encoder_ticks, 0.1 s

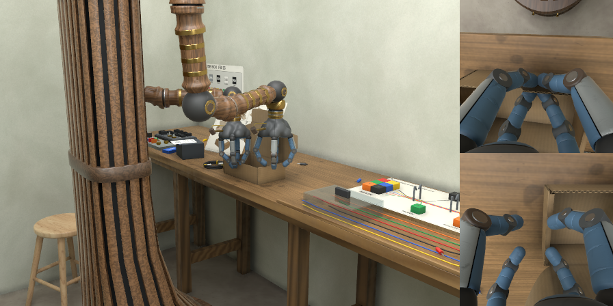R joints -74 3 57 95 -1 -96 -34, 523 -81 86, 0 2 -100, 63 77 2, 59, tips 0 -40 179, 39 -3 176, -2 38 177, -40 0 178. L joints -83 -15 52 100 22 -88 -9, 440 72 55, -5 -18 -98, -75 65 -8, 3, tips 0 14 177, 12 3 175, 0 -9 178, -10 1 178. Torso joints 629. Base. Camera -645 -1663 594, 51 83 -23, 85 -52 -1
1205,2080,2700,3131,2036,953,1660,59,0,-40,179,39,-3,176,-2,38,177,-40,0,178,1107,1880,2636,3188,2295,1045,1943,3,0,14,177,12,3,175,0,-9,178,-10,1,178,629,0,0,2048

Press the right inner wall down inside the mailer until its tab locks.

1204,2081,2698,3114,2021,965,1663,65,0,-41,179,44,3,181,2,44,181,-40,0,179,1106,1884,2638,3180,2297,1047,1938,0,0,-5,164,-12,0,158,0,22,154,23,0,155,627,0,0,2048
